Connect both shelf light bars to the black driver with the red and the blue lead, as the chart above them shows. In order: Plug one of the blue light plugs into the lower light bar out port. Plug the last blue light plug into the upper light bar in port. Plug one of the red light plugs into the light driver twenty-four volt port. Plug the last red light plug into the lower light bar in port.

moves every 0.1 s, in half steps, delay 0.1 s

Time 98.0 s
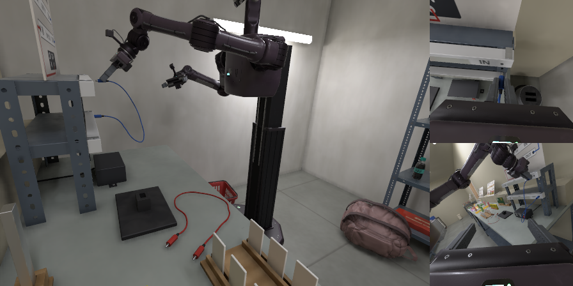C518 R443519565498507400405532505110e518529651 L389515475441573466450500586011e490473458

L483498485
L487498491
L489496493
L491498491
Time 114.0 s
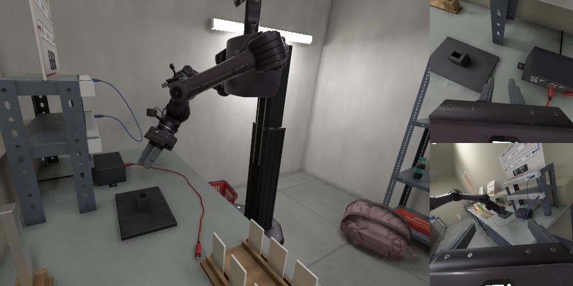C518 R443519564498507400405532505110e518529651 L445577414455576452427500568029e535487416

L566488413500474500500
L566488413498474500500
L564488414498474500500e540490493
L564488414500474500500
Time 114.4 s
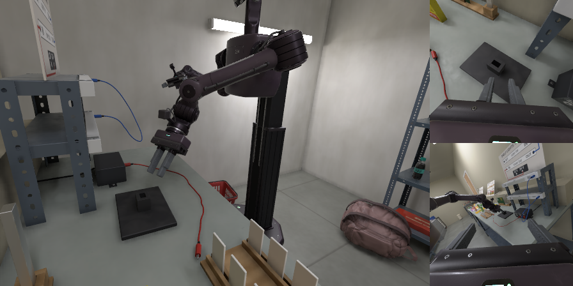C518 R443519564498507400405532505110e518529651 L460575394466575444414500552029e548487413

L564488414500474500500
L566490413500472500500
L564488414498472500500
L565490416498474500500
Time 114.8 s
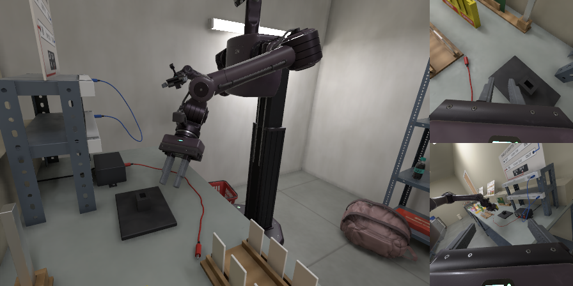C518 R443519564498507400405532505110e518529651 L475572374478575438406500533029e558485412

L565494418500474500500
L561510424500474500500
L556530430498472500500
L542550445498472500500e460512501
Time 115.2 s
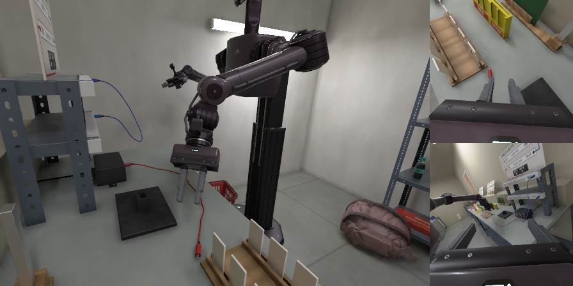C518 R443519564498507400405532505110e518529651 L489574356491575435401500513029e562486412

L532558464500476500500
L517538483
L506510498498496500500
hold
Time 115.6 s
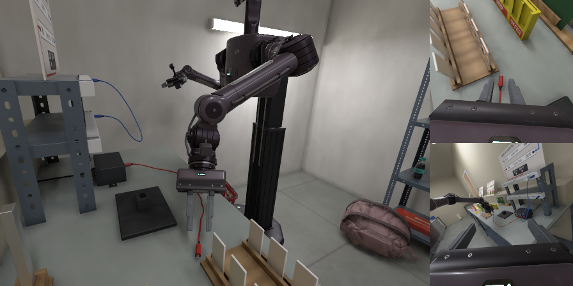C518 R442519564498507400405532505110e518529651 L494584349501575434400500499029e556489413

hold
hold
hold
hold
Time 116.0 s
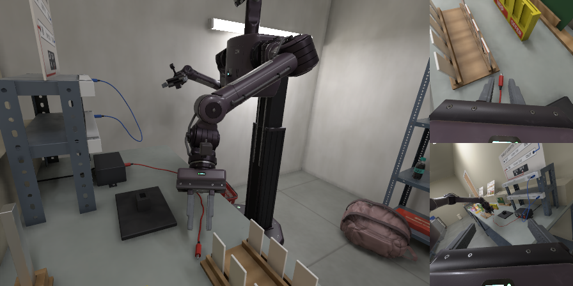C518 R443519564498507400405532505110e518529651 L494583349501575433400500498029e555489413

L500498502
L500498504
hold
hold
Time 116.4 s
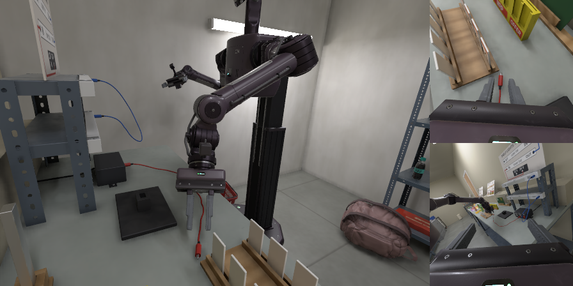C518 R443519564498507400405532505110e518529651 L494584350501575433400500498029e555489413

hold
L501522488
L503546478
L503546482
L501532492
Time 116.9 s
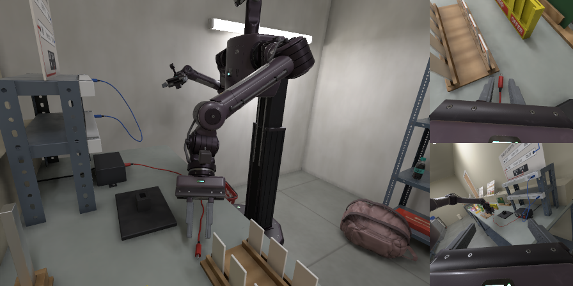C518 R443519564498507400405532505110e518529651 L494589347501575433400500498029e552492413

L502516500
hold
hold
L502498502500500500471
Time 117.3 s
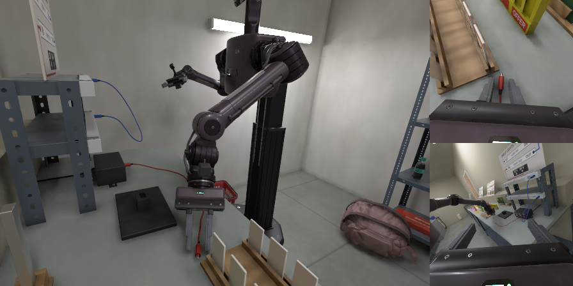C518 R443519564498507400405532505110e518529651 L494594346501575433400500498029e550494414

hold
hold
hold
hold
hold
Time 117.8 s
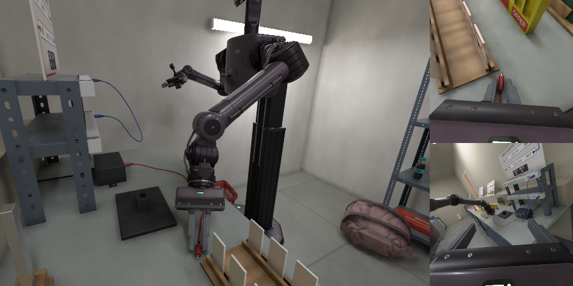C518 R443519564498507400405532505110e518529651 L494594346501575434400500498012e549494414

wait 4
L502496502
hold
hold
hold
L497462508500508500500
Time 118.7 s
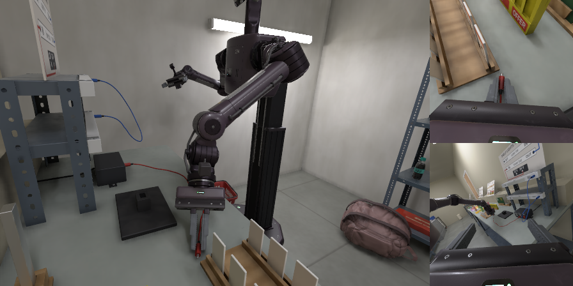C518 R443519564498507400405532505110e518529651 L494593346501575434400500498011e550494413

L489426517500518500500
L478414532500526500500
L467420544500530500500
L454432557500532500500
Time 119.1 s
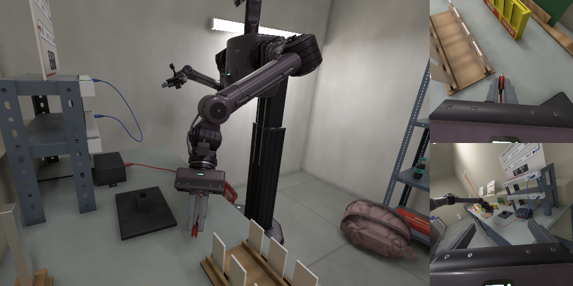C518 R443519564498507400405532505110e518529651 L491581350493575434401500511011e559488412

L444448570500532500500
L441458576500530500500e502486498
L441462578500530500500
L441462580500532500500
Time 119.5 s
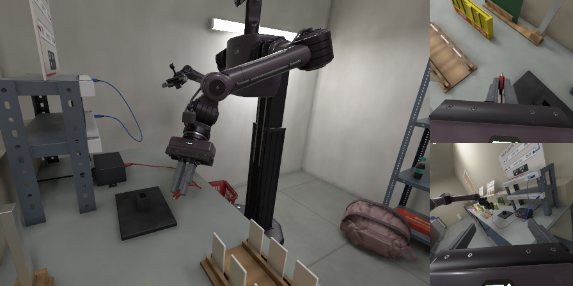C518 R443519564498507400405532505110e518529651 L479568364477575438406500535011e565484413

L443464580500532500500
L441464580502530500500
L441464580502530500500
L439464576500532500500
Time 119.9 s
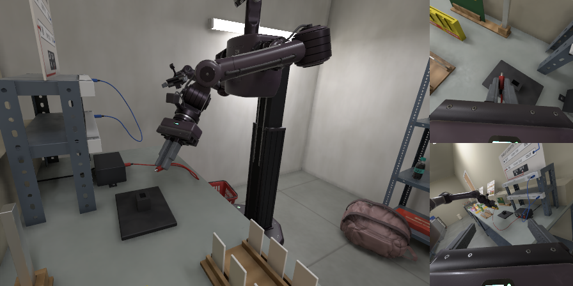C518 R443519564498507400405532505110e518529651 L465560382463575445417500556011e563483413

L434464568500532500500e466484502
L429468551500534500500
L422470529500534502500
L422478503500532502500
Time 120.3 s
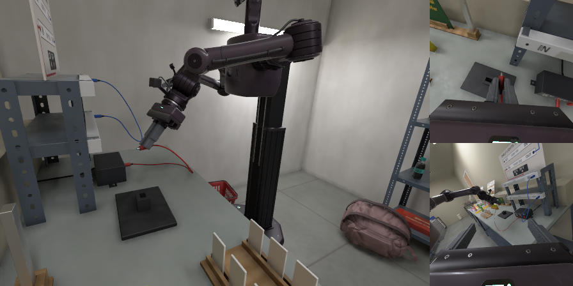C518 R443519564498507400405532505110e518529651 L450553396451575456434501575011e556480412

L429484483500528500500
L459490485500516500500
L488494495500506502500
hold
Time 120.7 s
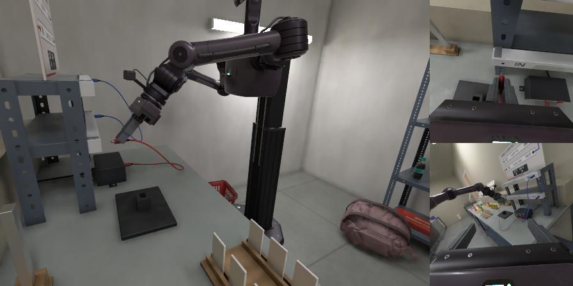C518 R442519564498507400405532505110e518529651 L435550395443575467450501587011e548479413

hold
L504498500
hold
L502500500
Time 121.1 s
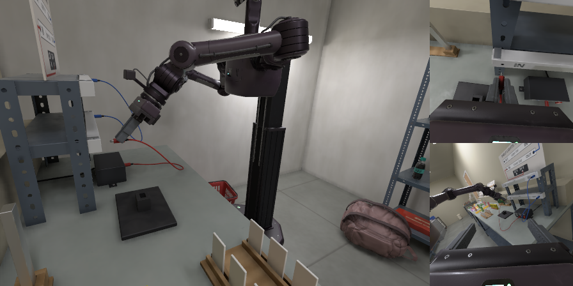C518 R443519564498507400405532505110e518529651 L435549395442575467451500587011e549479413

L502500500
hold
hold
L492498495
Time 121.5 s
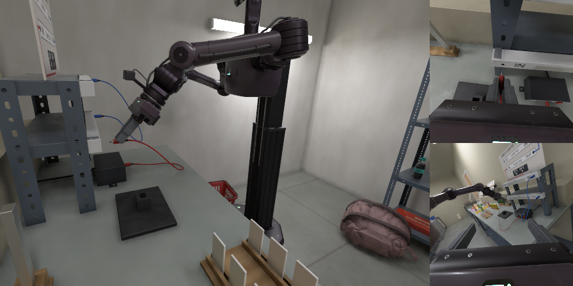C518 R443519564498507400405532505110e518529651 L435550394442575467451500587011e549480413

L479498487500498500500
L479498489
L486500493
L488498495
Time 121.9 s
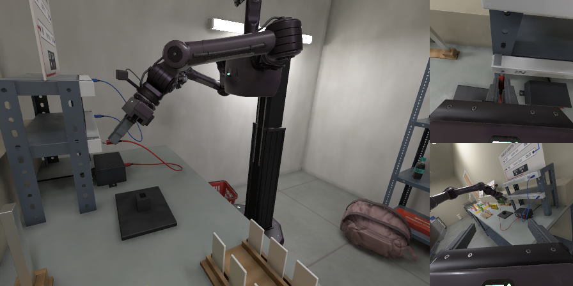C518 R443519564498507400405532505110e518529651 L431550392443575466450500586011e545479414

L489498493
L485498489
L481498487e480494507
L479500485
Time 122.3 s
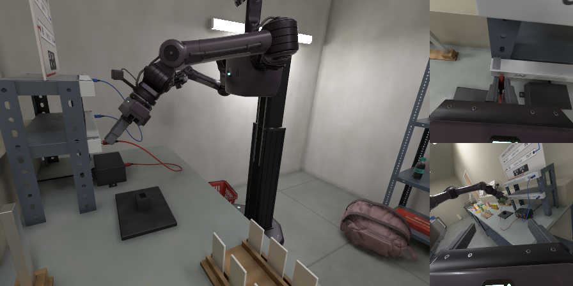C518 R443519565498507400405532504110e518529651 L430550391443576467450500587011e542480414

L479500485
L483498487
L485498489
L496498494
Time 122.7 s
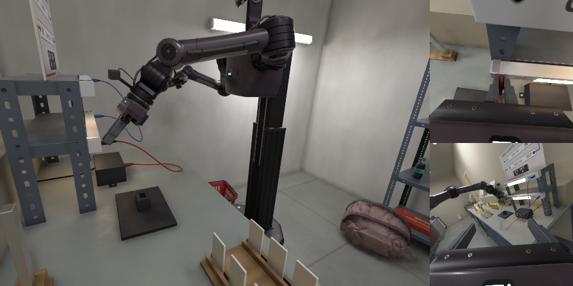C518 R443519565498507400405532504110e518529651 L429550391444576467450501587011e539479415

L506496500
L508496501
hold
hold
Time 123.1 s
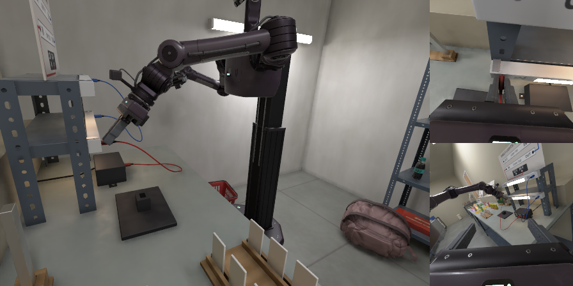C518 R442519564498507400405532505110e518529651 L429550391443575467450500587011e542479414

hold
L504496502500500500518
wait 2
L506496502
hold
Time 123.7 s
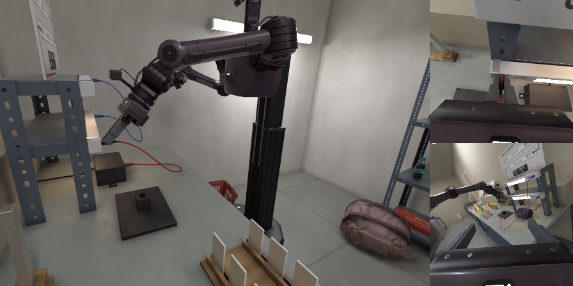C518 R443519564498507400405532505110e518529651 L429550391443575467450500587011e542479414

hold
L506494504
L533472520
L564448536
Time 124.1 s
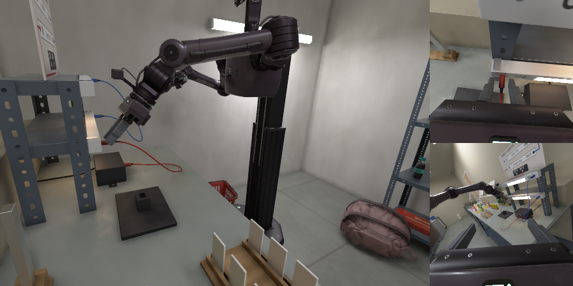C518 R443519564498507400405532505110e518529651 L430549391443575467450500587029e543479414

L583442545
L587448546
L585452547
L577458545
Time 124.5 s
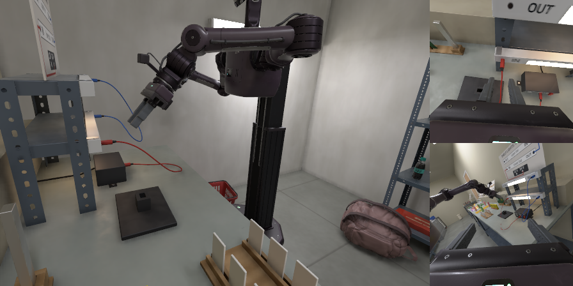C518 R443519564498507400405532504110e518529651 L446538400442575466450500587029e560478413

L548474527
L517492509
L502500502
hold
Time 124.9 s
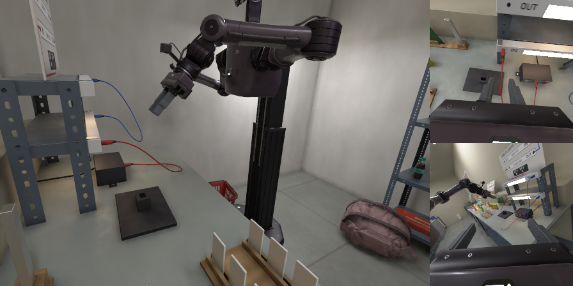C518 R443519564498507400405532505110e518529651 L456532407443575467450500587029e569479413

hold
hold
hold
hold
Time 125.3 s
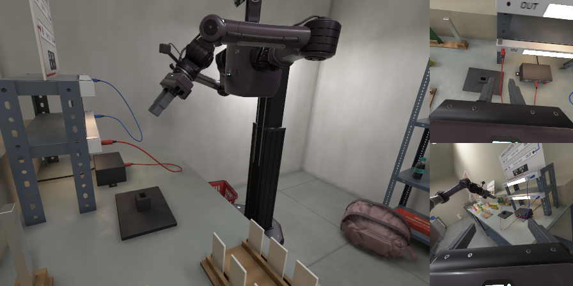C518 R443519564498507400405532505110e518529651 L456532407443575467450500587029e569479413

hold
hold
hold
hold
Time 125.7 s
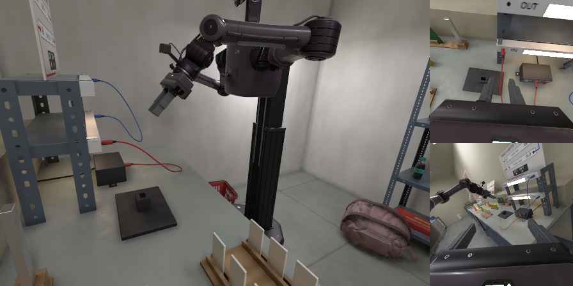C518 R443519564498507400405532505110e518529651 L456532407443575467450500587029e569479413

hold
hold
hold
hold
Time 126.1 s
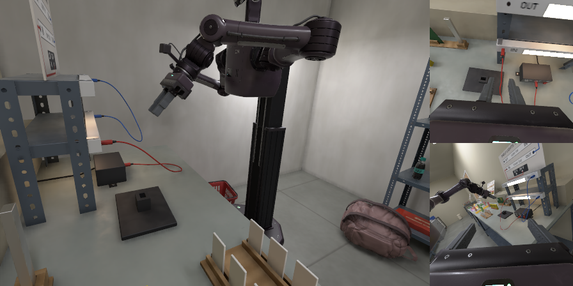C518 R443519564498507400405532505110e518529651 L456532407443575467450500587029e569479413

done
